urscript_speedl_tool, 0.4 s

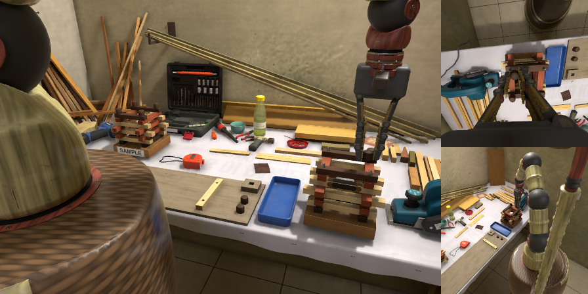R 312 285 621, 0 100 0, -92 0 40, 20. Base. Camera 503, -1 40 92, 100 3 0

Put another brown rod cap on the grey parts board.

speedl(in_tool([-0.004, 0.198, -0.011, 0.02, -0.01, -0.03]), a=5)
rq_move(255)
set_base([0.000, 0.000, 0.000])
